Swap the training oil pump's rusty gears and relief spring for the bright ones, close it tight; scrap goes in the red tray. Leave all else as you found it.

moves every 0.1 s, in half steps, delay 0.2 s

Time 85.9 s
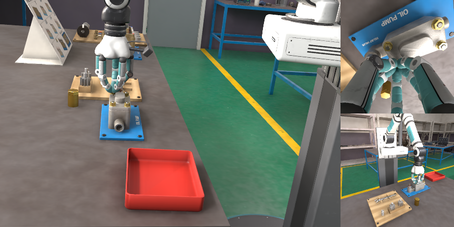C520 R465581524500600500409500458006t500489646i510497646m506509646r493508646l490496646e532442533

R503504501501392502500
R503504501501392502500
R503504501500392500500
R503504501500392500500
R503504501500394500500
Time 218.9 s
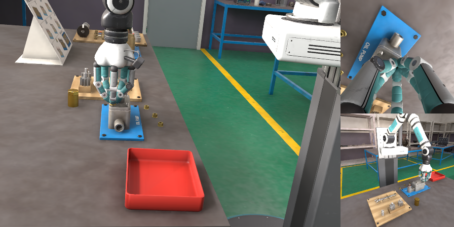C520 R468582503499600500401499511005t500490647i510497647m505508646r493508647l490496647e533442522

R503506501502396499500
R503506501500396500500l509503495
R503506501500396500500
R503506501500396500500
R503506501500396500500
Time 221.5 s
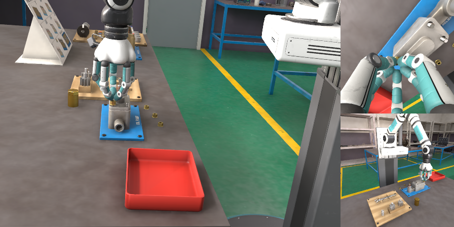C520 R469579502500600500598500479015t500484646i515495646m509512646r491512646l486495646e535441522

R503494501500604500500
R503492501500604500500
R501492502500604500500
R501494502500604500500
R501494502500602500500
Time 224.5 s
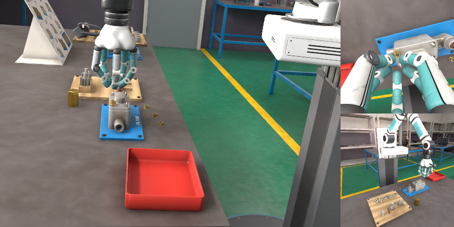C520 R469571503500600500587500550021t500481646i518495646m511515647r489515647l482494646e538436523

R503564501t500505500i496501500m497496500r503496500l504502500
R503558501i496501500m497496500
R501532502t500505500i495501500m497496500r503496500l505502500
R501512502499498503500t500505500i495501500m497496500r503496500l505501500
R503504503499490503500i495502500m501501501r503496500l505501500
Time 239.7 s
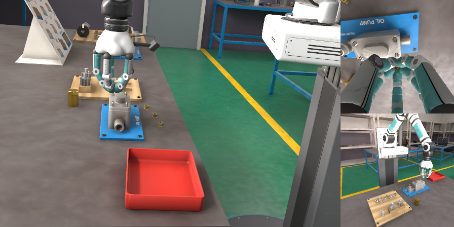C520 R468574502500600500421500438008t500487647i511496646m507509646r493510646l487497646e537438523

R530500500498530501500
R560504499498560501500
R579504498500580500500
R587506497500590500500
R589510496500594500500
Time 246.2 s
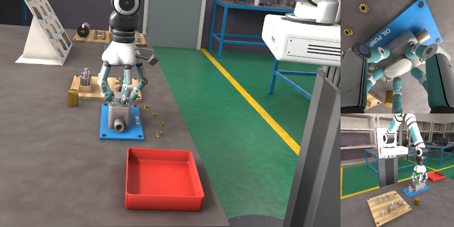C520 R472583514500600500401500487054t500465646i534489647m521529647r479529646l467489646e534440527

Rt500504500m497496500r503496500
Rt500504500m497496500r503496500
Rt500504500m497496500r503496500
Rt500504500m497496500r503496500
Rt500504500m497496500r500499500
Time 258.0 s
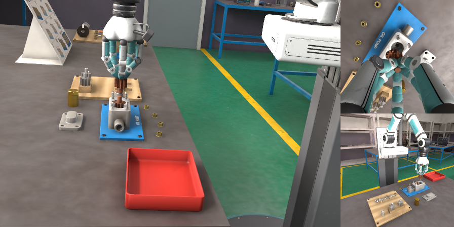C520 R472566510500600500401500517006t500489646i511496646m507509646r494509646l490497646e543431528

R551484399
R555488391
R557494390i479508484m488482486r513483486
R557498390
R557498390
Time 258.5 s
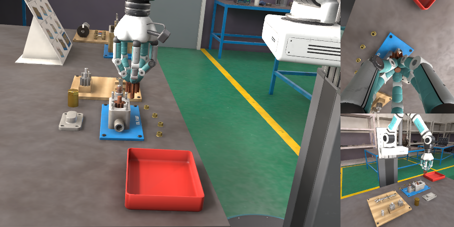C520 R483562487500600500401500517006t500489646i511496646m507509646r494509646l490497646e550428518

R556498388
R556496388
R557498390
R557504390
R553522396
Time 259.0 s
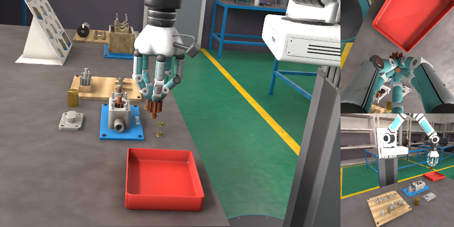C520 R497562459500600500401500517006t500489646i511496646m507509646r494509646l490497646e556430505

R548540407
R538552428
R525550451
R514530477
hold
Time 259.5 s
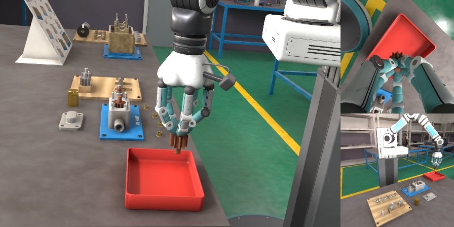C520 R511571429500600501402500517006t500489646i511496646m507509646r494509646l490497646e558439489

R502496504
hold
hold
hold
R501524502
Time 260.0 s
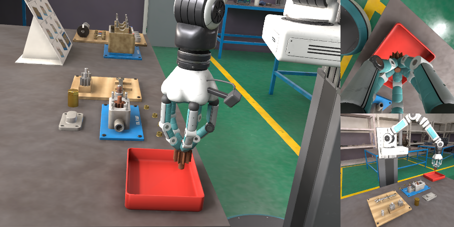C520 R513575426500600500401500517006t500489646i511496646m507509646r494509646l490497646e558442486

R502550499
R502556499
R501544502
R501532502
R503522501
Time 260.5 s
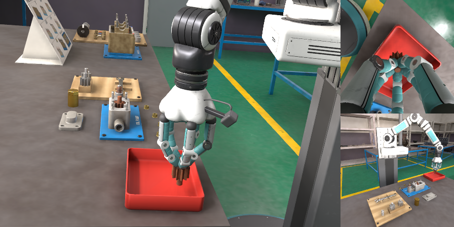C520 R513585426500600500401500517006t500489646i511496646m507509646r494509646l490497646e555448483

R503510501
hold
hold
R502498504t500511494i483507489m491486490r510487490l515505491
Rt500504498i494502497m497495497r504495497l505502497
R503498501t500499500i501500500m500501500r500501500l499500500
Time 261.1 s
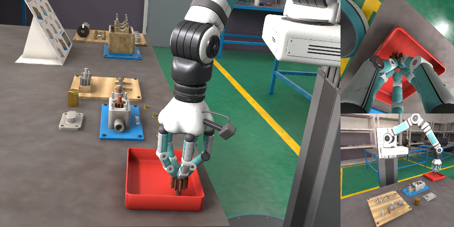C520 R513590426500600500401500517006t500489646i511496646m507509646r494509646l490497646e554451481

hold
Rt500499499m500500499r500500499
Ri500500499m500500499r500500499l500500499
Rt500497499i502499499m502502499r498502499l498499499
Rt500494500i506498500m504505500r496505500l494498500
Ri506498500r496505500l493497500
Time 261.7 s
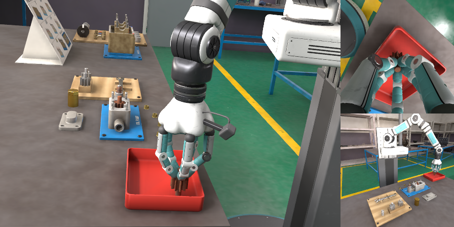C520 R513590426500600500401500517011t500487646i513496647m508511646r492511647l488496646e554451481

Ri504499501m502503501l495498501
R501494502r499501500
R501472502
R502454504
R503464503l501500500
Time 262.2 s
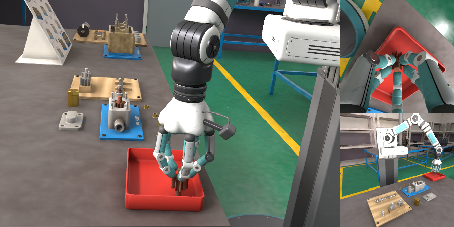C520 R513589426500600500401500517022t500481646i518494647m511516647r489516646l482494646e554451481

R503486501t500500501
hold
hold
R487494531500494500500
R473490565500488500500
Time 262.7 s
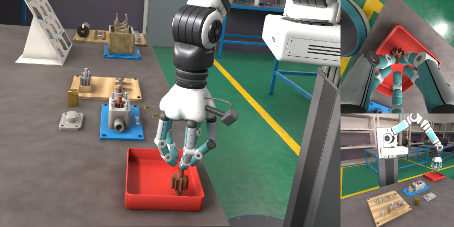C520 R513583426500600500401500517022t500481647i518494647m511516647r489515646l482494647e556447483

R461486594500482500500
R454484610500480500500
R450484616500478500500
R448484616501476502500
R448484616501476502500
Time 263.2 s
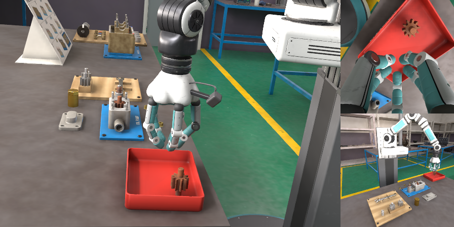C520 R504581444500600499400500505022t500481647i518494647m511516647r489515646l482494647e552441493

R449484618502478499500
R449484618502478499500
R449484618501478502500
R451484617501476502500
R450484616503476501500
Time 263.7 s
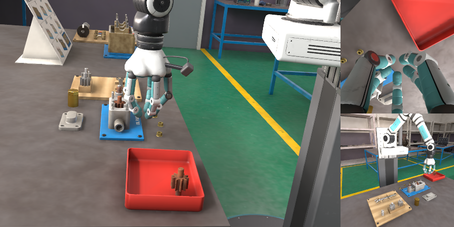C520 R490577476500600499401500483022t500481647i518494647m511516647r489515646l482494647e545435510

R448484616503478501500
R451484613502478499500
R458486597500482500500
R468490574501486502500
R483494542503492501500
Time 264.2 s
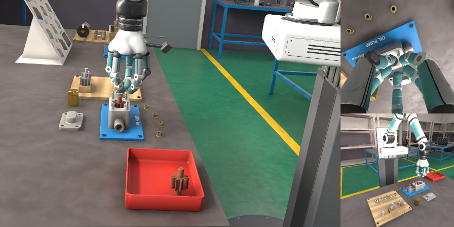C520 R476573508500600500407500463022t500481647i518494647m511516647r489515646l482494647e541434525

hold
hold
hold
R503520501
R502544504
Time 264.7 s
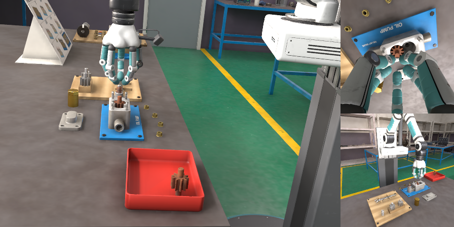C520 R471572518500600500410500456022t500481647i518494647m511516647r489515646l482494647e539434530

R501550502
R501542502
R503534501
R503526503
R503512501
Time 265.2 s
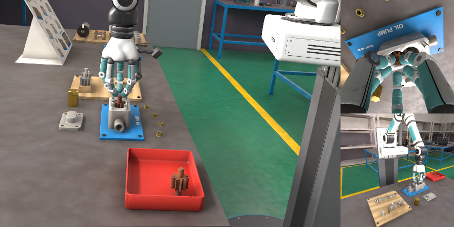C520 R471582518500600500410500456022t500481647i518494647m511516647r489515646l482494647e534440529

hold
R503498501
hold
Rt500503500i497501500m499498500l502501500
Rt500506500i494502500m497496500r502497501l505502500
Rm497496500
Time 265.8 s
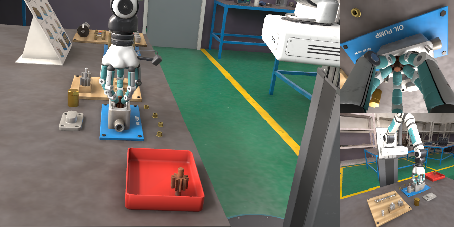C520 R471586518500600500410500457022t500481647i518494647m511516647r489515646l482494647e532442529

Rt500506500i494502500m497496500r503496501l505502500
Rt500506500i494502500m497495500r504495500l505502500
Rt500506499i494502499m497495499r504495499l505502499
Rt500500499i498500499m496495500r504495499l504501500
Rt500505497i493502496m496495497r504495497l506502497
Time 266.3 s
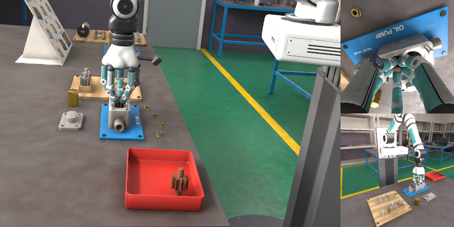C520 R471586518500600500410500457012t500487647i513496648m508511647r491512647l487496647e532442529

Rt500512493i484505490m491488491r508488491l514504491
Rt500518489i477508484m487482484r513483485l521507484
R501496502t500519489i475508483m486481483r514481484l523508483
R501482502
R501468502
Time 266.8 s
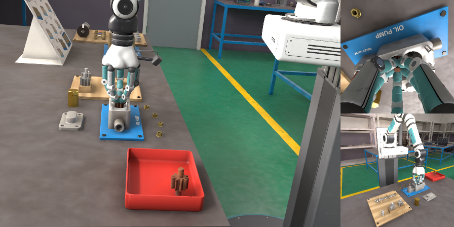C520 R471586518500600500410500457006t500489647i510497647m507509647r493509647l489497647e532442529

R503460501l522506484
R503460501
R501460502
R501458502
R501446502
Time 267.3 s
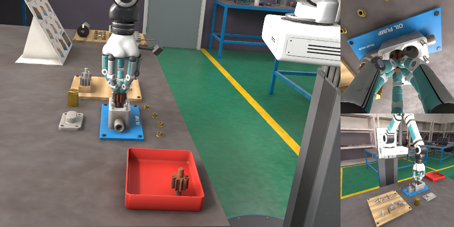C520 R471578518500600500410500457006t500490647i510497647m506509647r493510647l489497647e536438530

R503438501
R503456501
hold
hold
Rt500517489m487480483r513481484
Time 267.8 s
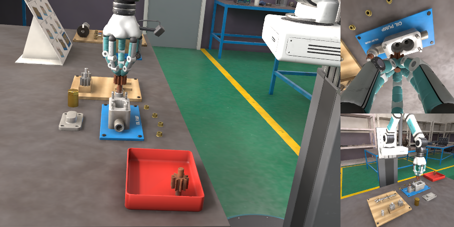C520 R471566518500600500410500457006t500490647i510497647m506509647r493510647l489497647e542431531

R504496498
R512486471
R521478440
R529478408
R534484389
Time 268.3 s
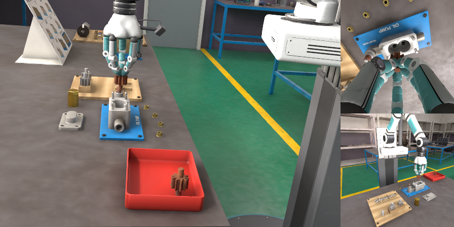C520 R472565513500600500410500457006t500490647i510497647m506509647r493509647l489497647e543431530

R538490381
R539494378
R539498378
R537498379
R539498378
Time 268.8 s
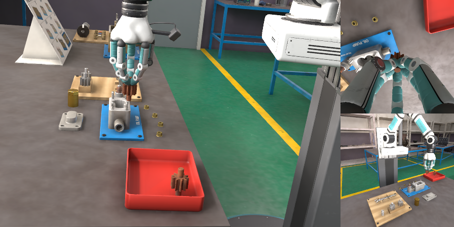C520 R482562482500600501410500457006t500490647i510497647m506509647r493509647l489497647e548430517

R539496378
R539498378
R538502381
R535520386
R533540396
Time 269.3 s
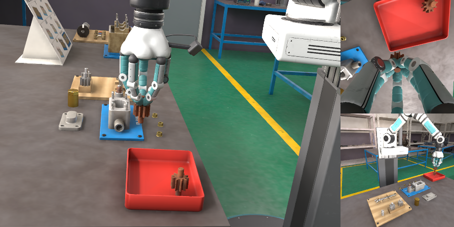C520 R492563448500600501410500457006t500490647i510497647m506509647r493509647l489497647e551435501

R527552418
R518550445
R509530475
R504508494
hold
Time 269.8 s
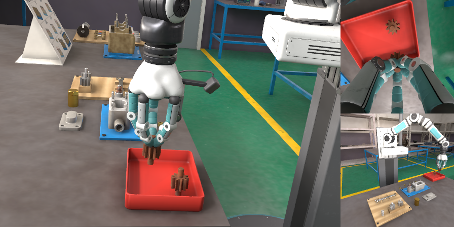C520 R498574425500600501410501457006t500490647i510497647m506509647r493509647l489497647e551448486

hold
Ri476506484r512481485l522506485
R501502502
R501524502
R503548501
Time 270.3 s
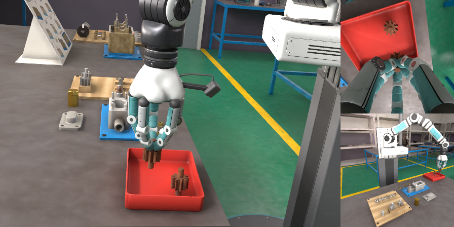C520 R498575424500600500410500456006t500490647i510497647m506509647r493509647l489497647e551449485

R503552501
R503544503
R502532504
R501522502
R503510501i476506483m488479483
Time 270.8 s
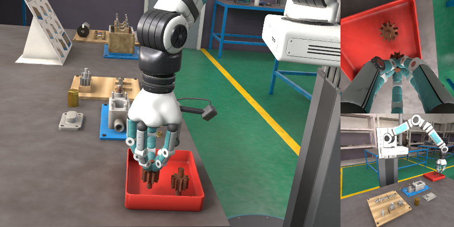C520 R498587425500600501410500457006t500490647i510497647m506509647r493509647l489497647e548455482

R503500501
hold
hold
R501498502t500509495i487503492m493489492r506490493l512504493
Rt500501500i499500500m499500500r500499500l501500500
Rt500499500i501500500m500501500r500501500l499500500
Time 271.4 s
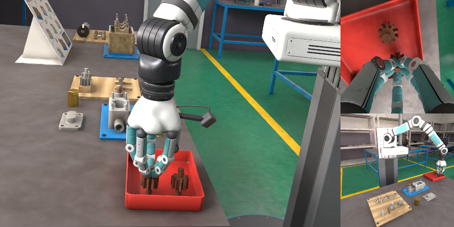C520 R498590425500600500410500457006t500490647i510497647m507509647r493509647l489497647e548458482

hold
R503498501t500499499i500500499m500500499r500500499l500500499
Ri501500499m501500499r499500499l499500499
Rt500495499i504498499m503503499r497503499l496498499
Rt500492499i508497499m505506499r495506499l492497499
Rm504505500r496505500l494498500
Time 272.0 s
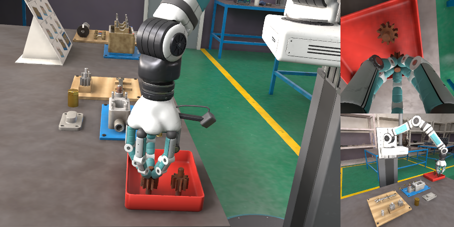C520 R498590424500600500410500457011t500487647i512496647m508511647r492511647l487496647e548458482

Rt500497500i504499500m502503500r498503500l497499500
Rr500500501
Ri499500500
R501484502
R503460501
R503456501
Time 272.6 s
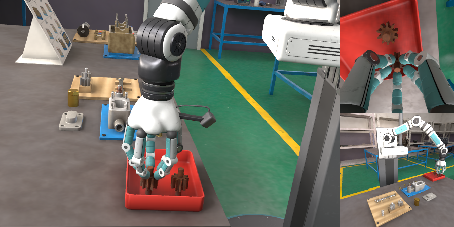C520 R498590424500600500410500457023t500481647i519494647m512516646r488516647l481494646e548458482

R503476503
hold
hold
hold
R495492530t500497500i503499500m501502500r499502499l498499500
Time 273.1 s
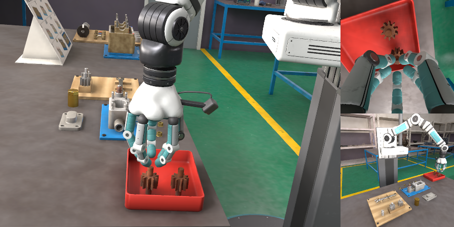C520 R498583425500600500410500457023t500481647i518494647m512516646r488515647l481494646e549454483

R486486562
R477482587r499502500
R473482604
R473484613
R472486615
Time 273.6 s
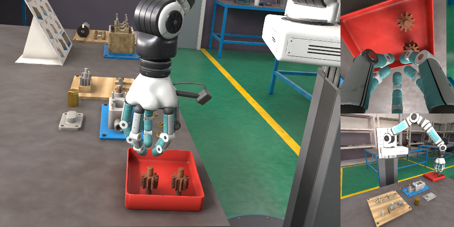C520 R495581436500600500410500457027t500478647i520493646m513517646r488517646l480493646e548448489

R472488615
R472488615
R472488615
R472488615
R474488615
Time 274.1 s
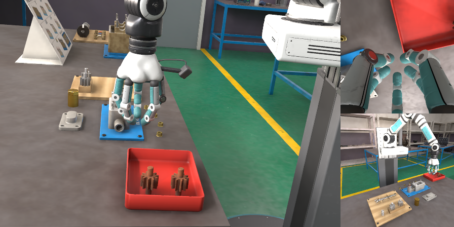C520 R487578467500600500410500457028t500478647i521493647m513518646r487518647l479493646e544439505

R474488615
R471488614
R471488614
R472488615
R472488615
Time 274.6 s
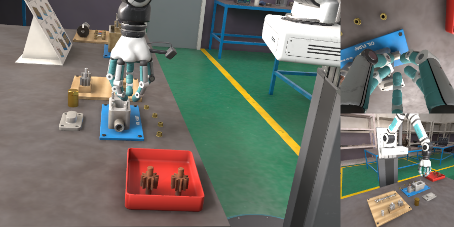C520 R479575498500600500410500456028t500478647i521493647m513518646r487518647l479493646e541435521

R473488613
R473488608
R478490593
R484492571
R493494540
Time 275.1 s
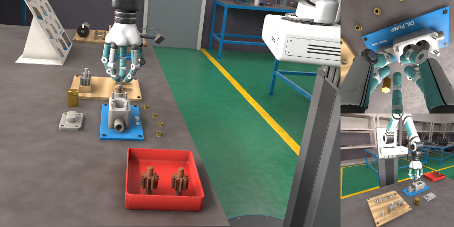C520 R471572529500600500410500456028t500478647i521493647m513518646r487518647l479493646e539434536

hold
hold
hold
R501522502
R502544504
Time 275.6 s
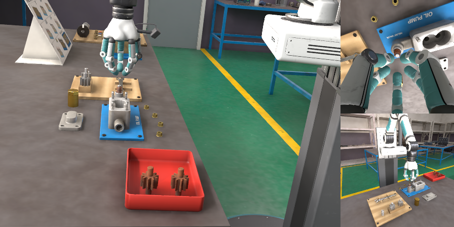C520 R468571539500600500410500456028t500478647i521493647m513518646r487518647l479493646e538434540

R502550504
R503542501
R503534501
R503524501
R501512502
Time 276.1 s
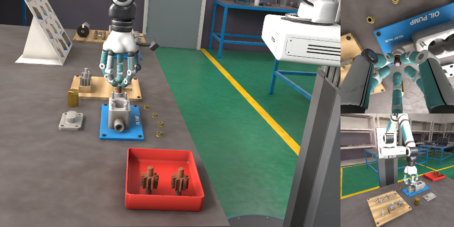C520 R468581539500600500410500457028t500478647i521493647m513518646r487518647l479493646e533440540

R501502502
hold
hold
Rt500504500i497501500m499498500r502497500l502501500
Rt500505500i495502500m498497500r503496500l504501500
Rt500505500r503496500
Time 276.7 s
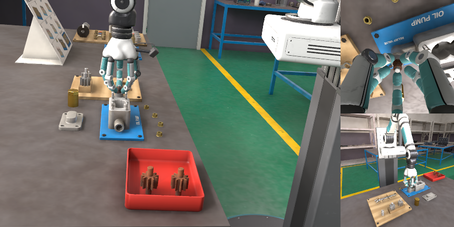C520 R468585539500600500410500457028t500478647i521493647m513518646r487517647l479493646e531442540

Rt500505500i495502500m497496500r503495500l504501500
Rt500505500i495502500m497496500r503495500l504502500
Rt500505500i495502500r503495500l504502500
Rt500505500i495502500m497496500r504495499l504502500
Rt500500499i499500499m497496500r501499499l505501500
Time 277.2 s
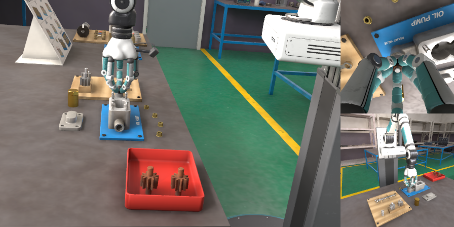C520 R468585539500600500410500457014t500485647i515495647m509513647r491512647l484495646e531442540

Rt500503499i496501498m499498499r503496498l502500499
Rt500506497i491503495m496495496r506492495l506502496
Rt500510495i487504493m494491493r509489493l510504493
Rt500510494i486504491m492490492r509488491l512504492
R503492501i486504492l511504493
R503480501
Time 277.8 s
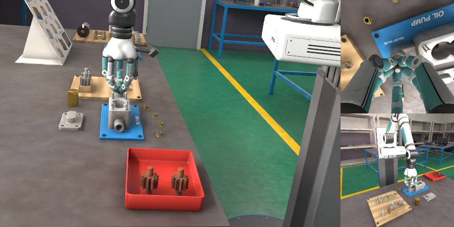C520 R468585539500600500410500457011t500487647i513496647m509511646r492510648l487496646e531442540

R503470501i487503493m493491494
R501468502
R501462502
R503450501
R503454501
